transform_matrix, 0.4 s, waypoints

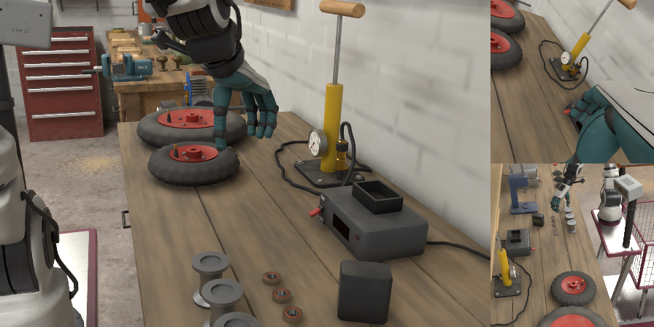R 619 71 243, 0 1 -100, 79 61 0, 74, tips 15 2 124, 21 91 125, 4 91 125, -12 93 122. Camera 418 -672 491, 26 90 -36, 96 -27 1
matrix: -0.609 0.793 -0.003 0.619 0.793 0.609 0.005 0.071 0.006 0.001 -1.000 0.243; gripper: 0.074; thumb: 0.015 0.002 0.124; index: 0.021 0.091 0.125; middle: 0.004 0.091 0.125; ring: -0.012 0.093 0.122

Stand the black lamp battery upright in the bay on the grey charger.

matrix: -0.778 0.629 -0.001 0.706 0.629 0.778 0.003 -0.039 0.003 0.002 -1.000 0.179; thumb: 0.015 0.001 0.124; middle: 0.004 0.092 0.125; ring: -0.013 0.093 0.122
